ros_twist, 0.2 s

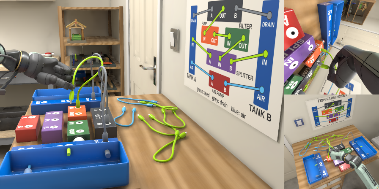R 541 143 147, 87 -29 -40, 28 96 -10, 0, tips 22 46 130, 25 64 132, 9 54 76, -14 51 67. Base. Camera 532 -835 371, 22 94 -25, 97 -23 0

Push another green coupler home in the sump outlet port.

twist: {linear: {x: 0.157, y: -0.111, z: -0.018}, angular: {x: 0.03, y: -0.09, z: 0.23}}
gripper: {position: 0.000}
thumb: {thumb_x: 0.000, thumb_y: 0.000, thumb_z: 0.000}
index: {index_x: 0.000, index_y: 0.000, index_z: 0.000}
middle: {middle_x: 0.000, middle_y: 0.000, middle_z: 0.000}
ring: {ring_x: 0.000, ring_y: 0.000, ring_z: 0.000}
cmd_vel: {linear: {x: 0.000, y: 0.000}, angular: {z: 0.00}}
